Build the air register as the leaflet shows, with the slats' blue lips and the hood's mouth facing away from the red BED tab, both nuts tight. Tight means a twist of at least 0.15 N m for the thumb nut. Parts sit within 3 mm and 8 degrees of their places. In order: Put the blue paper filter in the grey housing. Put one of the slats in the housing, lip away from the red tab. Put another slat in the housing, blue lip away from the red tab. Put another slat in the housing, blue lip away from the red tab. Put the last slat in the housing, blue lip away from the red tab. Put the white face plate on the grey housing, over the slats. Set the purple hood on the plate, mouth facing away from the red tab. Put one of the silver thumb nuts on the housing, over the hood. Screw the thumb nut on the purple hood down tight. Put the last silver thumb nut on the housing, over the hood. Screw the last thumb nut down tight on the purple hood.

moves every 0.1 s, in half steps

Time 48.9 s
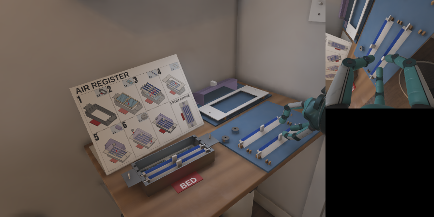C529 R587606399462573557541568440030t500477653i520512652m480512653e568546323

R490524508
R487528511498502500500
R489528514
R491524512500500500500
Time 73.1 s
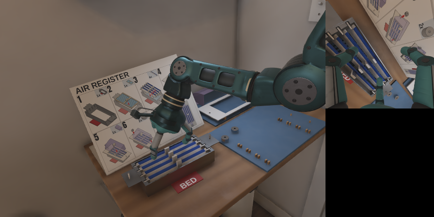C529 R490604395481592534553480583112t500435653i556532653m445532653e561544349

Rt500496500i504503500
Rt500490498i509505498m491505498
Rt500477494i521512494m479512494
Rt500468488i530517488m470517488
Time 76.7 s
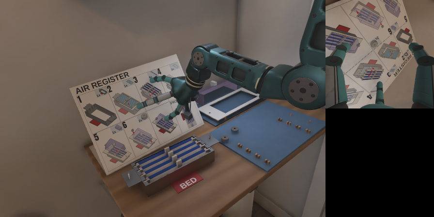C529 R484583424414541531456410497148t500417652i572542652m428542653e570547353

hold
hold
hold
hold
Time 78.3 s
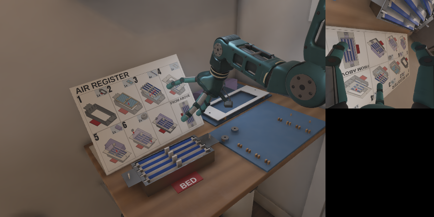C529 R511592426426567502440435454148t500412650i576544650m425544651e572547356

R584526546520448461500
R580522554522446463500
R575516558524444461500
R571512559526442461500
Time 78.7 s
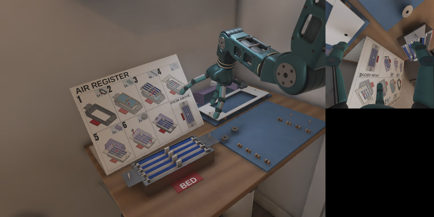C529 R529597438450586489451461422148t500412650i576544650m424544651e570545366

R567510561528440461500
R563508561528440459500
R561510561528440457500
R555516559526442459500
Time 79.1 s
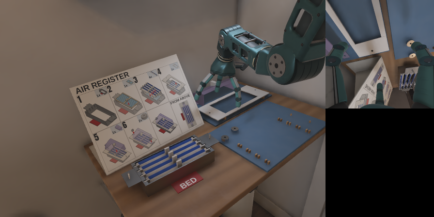C529 R544600451483598492485489402148t500412650i576544650m424544651e569543374

R540530552522452465500
R524542543517464473500
R509540528511480484500
R499534512
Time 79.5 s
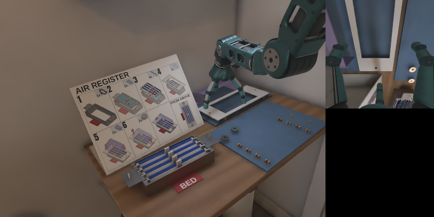C529 R549608459500600500507500400148t500412650i576544650m424544651e567541379

R498518504
R498506500
hold
hold
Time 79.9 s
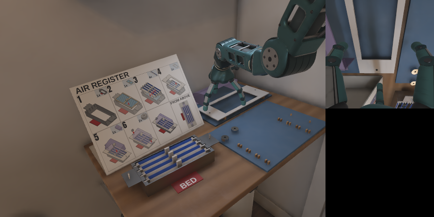C529 R549610460500600500506500400148t500412650i576544650m424544651e567541379

hold
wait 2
R498514502
R496528504
R494534506
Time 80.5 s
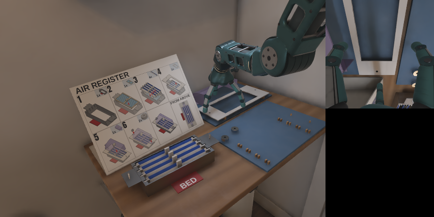C529 R548613460500600500506500400148t500412650i576544650m424544651e567540381

R494534508
R496528506
R496522504
R498512504
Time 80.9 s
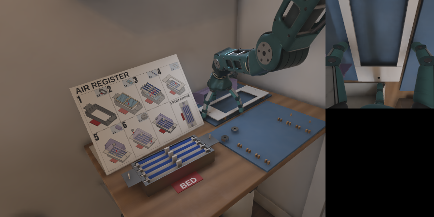C529 R547619461500600500506500400148t500412650i576544650m424544651e565538384

hold
R500500500
Rt500508502i499499501m503498501
Rt500510502i494497502m508496501
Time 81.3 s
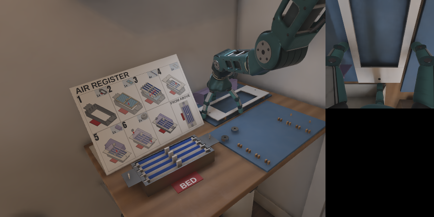C529 R547620462500600500506500400148t500416651i575543651m426543651e565538385

Ri491495502m510494502
Rt500505501i492495502m506497501
Rt500499501i498499501m501499501
R500500500t500505502i493496503m506496502
Rt500510503i486492504m514492503
Rt500514503i482489504m517490503
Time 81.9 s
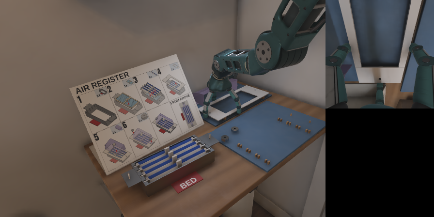C529 R547620462500600500506500400140t500421653i569540653m435538653e565538385

Ri482489504
Ri483490504
Rm514491503
Ri484489504m514491503
Ri484489504m514491503
Ri484489504m513491503
Ri484489505m513491503
R500498500i484489505m513491503
R502488496498502500500i484488505m513490503
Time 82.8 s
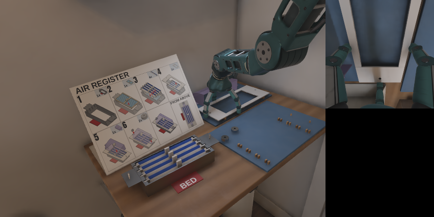C529 R547620461500600500506500400139t500421653i569540653m435537654e565538385

R506472492i484488504m513490503
R515450483498504500500i484488504m513490503
R521432469498508498500i484488504m513490503
R521422445498514498500i484488504m513490503
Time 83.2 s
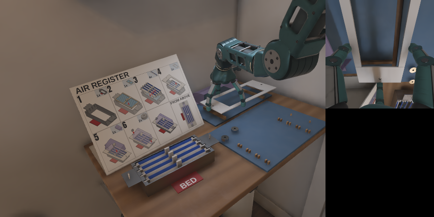C529 R550610458500600499503499400139t500421653i569540653m435537654e568541378

R510420424500518498500i484487504m513490503
R478430409498516498500i485487504m513490503
R445448403496512498500i485487504m513489503
R418468408i485487504m513489503
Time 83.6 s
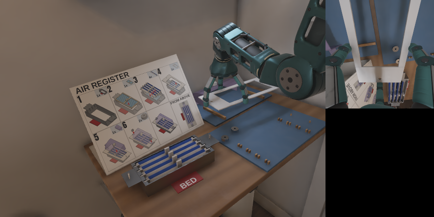C529 R544594436501600498491498400139t500421653i569540653m435537654e569546362

R404480413i485487504m513489503
R398490417496498500500i485486504m512489502
R396494419496496500500i485486504m512489502
R396496419498494500500i485486504m512489502
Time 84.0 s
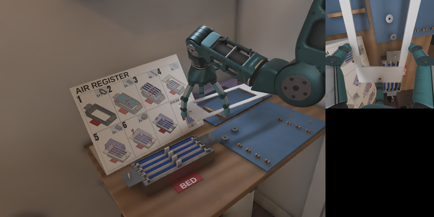C529 R522592418501600497492497400139t500421653i569540653m435537654e566547357

R396500419500492500500i485486504m512489503
R396502417500494502500t500513503i486486504m512489503
R398504415498494502500i486486504m512489503
R402506415i486486504m512489503
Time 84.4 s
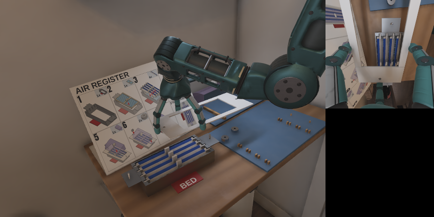C529 R500592400501600497497497400139t500421653i569540653m435537654e558545356

R404508411500496500500i486486504m512489503
R406512409502498502500i486486504m512489503
R412520412504498502500i486486504m512489503
R427532424t500514503i486486503m511489502
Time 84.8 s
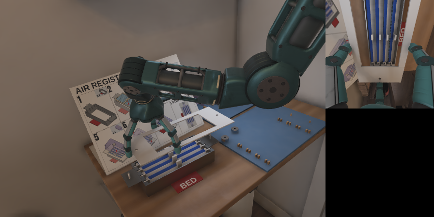C529 R480596381500600499499499400139t500421653i569540653m435537654e546542353

R447540441502500502500i486485503m511489502
R471542469i486485504m511488502
R492536490i486485504m511488502
R502520500i486485504m511488503
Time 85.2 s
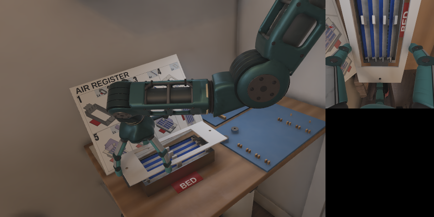C529 R474605375499600500498500400139t500421653i569540653m435537654e540540350

Ri486485504m511489503
Ri486485504m511489503
Ri487485504m511488502
Ri487485504m511488502
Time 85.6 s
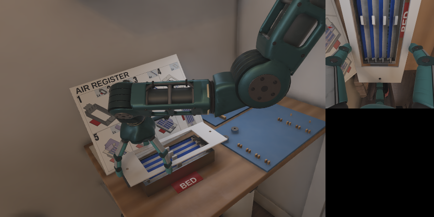C529 R475605375499600500498500400139t500421653i569540653m435537654e540540350

R500498500500500498500i487485504m510488502
Ri487485504m510489503
Ri487485504m510488503
R500500500i487485504m510488503
R500506502502500498500i487485504m510488502
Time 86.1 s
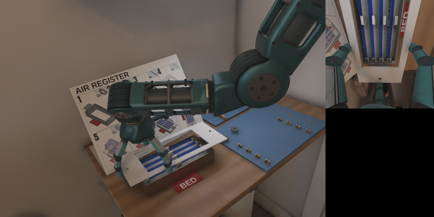C529 R475605375500600500498500400139t500421653i569540653m435537654e540539350

R498512504504500496500i487484504m510488502
R498514502i487484504m510488502
R498514500i487484504m510488503
R500514500i487484504m509488503
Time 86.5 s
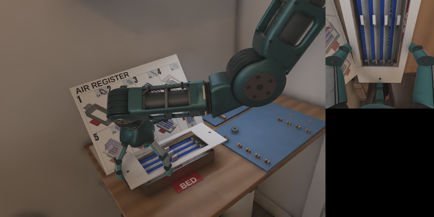C529 R474608375501600501498501400139t500421653i569540653m435537654e538539350

R500514500i487484504m509488503
R502518500i487484504m510488502
R502520500i487484504m509488502
R500514500i487484504m509488502
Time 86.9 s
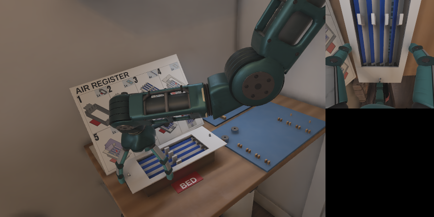C529 R474612375501600501498501400139t500421653i569540653m435537654e537538350

Ri487484504m509488503
Ri487484504m509488503
Ri487484504m509488503
Ri487484504m509488502
Ri487484504m509488502
Ri487484504m509488502
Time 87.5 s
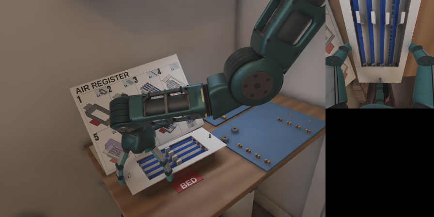C529 R474613375501600501498501400139t500421653i569540653m435537654e537538350

Ri487484504m509488502
Rt500510502i490490503m507492502
R502500500t500503501i497496501m502497501
R500502500t500499500i501500500m499500500
R500502500t500499500i501501500m499501500
Rt500499500i501501500m499501500
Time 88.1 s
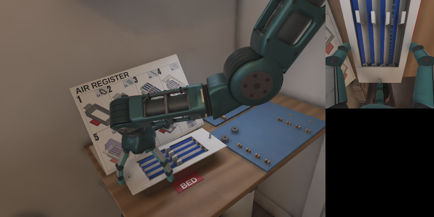C529 R474613375501600501498501400143t500419653i571541652m434538653e537538350

Rt500498500i501501500m498501500
Rt500494499i504503498m494503499
Rt500493498i505503498m492504498
Rt500496498i504502499
Rm496502498
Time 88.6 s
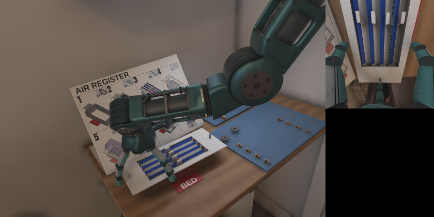C529 R474613375501600501498501400148t500413652i575544651m427542652e537538350

R500494500
R500480500
R500470500
R500466500
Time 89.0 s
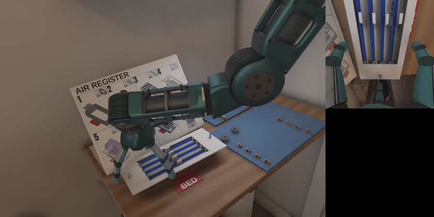C529 R474609375501600501498501400148t500413651i577544651m425543651e538538350

R502472500i499500500m499500500
R500486500
R500496500
hold
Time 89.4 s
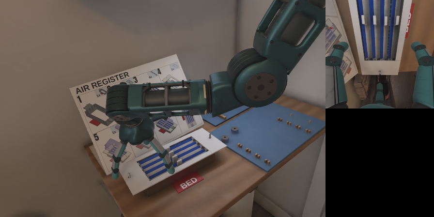C529 R474605375501600501498501400148t500413651i576544651m424544651e538539350

hold
R500498500
Re502508500
Re502520500
Re504530500
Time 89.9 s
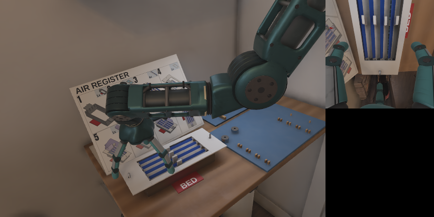C529 R474605375501600501498501400148t500413651i576544651m424544651e539541350

Re502532500
Re502532500
R500500500e500528500
Re500520500
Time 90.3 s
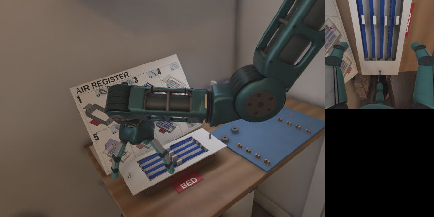C529 R474605375501600501498501400148t500413651i576544651m424544651e539548350

hold
hold
hold
hold
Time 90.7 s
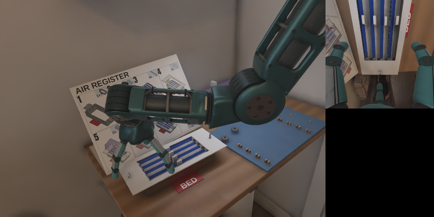C529 R474605375501600501498501400148t500413651i576544651m424544651e539549350

R507500514496506504500t500503502i498499501m501499501
R519496531494516506500t500508502i494496502m506496502
R535492554490528510500t500513502i489494502m511494502
R547488574487538515500t500511500m510494501
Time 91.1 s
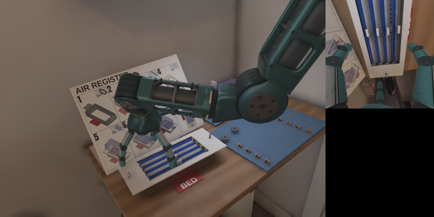C529 R479604384495600496483495402140t500423653i568539653m432539653e542550353

R560484589485544521500i490494500m510494500
R571482597487548523500t500506500i491495500m510494500
R577480598489550524500t500506500i491495500m510494500
R578476596493548524500t500506500i491495500m510494500
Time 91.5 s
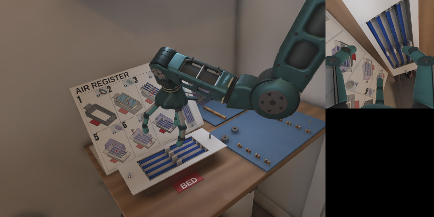C529 R494600405474596491452480415117t500431653i557533653m444532653e554553359

R580476594497546522500t500506500i491495500m510494500
R582476592501546520500t500507500i491495500m510494500
R584474592505544520500t500508500i490494500m510494500
R584474592509542518500t500508500i490494500m510494500
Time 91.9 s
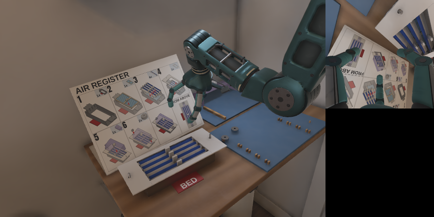C529 R512594425458591504430470435093t500440653i546527653m456526653e563555362

R582476592511540515500t500508500i490494500m510494500
R582476592513538513500t500509500i490494500m510494500
R580478594516536511500t500509500i489494500m511494500
R577482598516534509500t500510500i489494500m511494500
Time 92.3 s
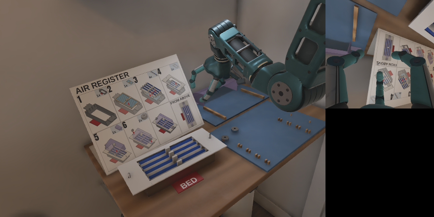C529 R527589444453585523419468451071t500449653i536521653m466520653e567555365

R571488603516532509500t500512500i489493500m511494500
R567492607516530507500t500512500i489493500m511494500
R561498611516530507500t500513500i490494500m505497500
R555506613516528507500t500513500i494497500m505497500
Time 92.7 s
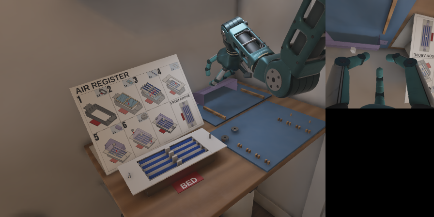C529 R544587471455578545411467469040t500466653i522512653m478513653e569552375

R547516612514526505500t500513500i496498500
R539524612514522505500t500502499i496498498m504497499
R522534595510518504500t500505497i492495496m509495496
R507540572506512504500t500502500i499500500m501500500
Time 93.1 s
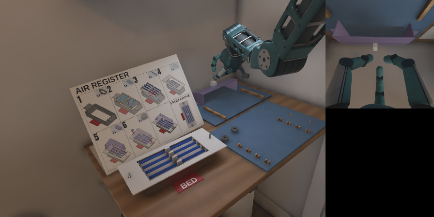C529 R551593493460572557409465480025t500474651i516509651m484509651e569545390

R494536546504506502500t500507499i496498498m504498498
R489528522t500509498i493496497m507496497
R490516506t500500501i503502501m497502501
Rt500498501
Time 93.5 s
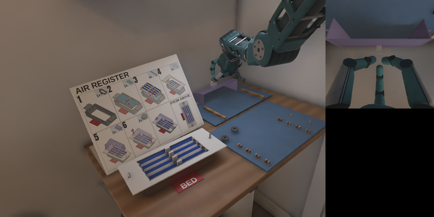C529 R550598498460571558409464481019t500480651i514508650m486508650e568540397

R498502500
hold
hold
hold
hold
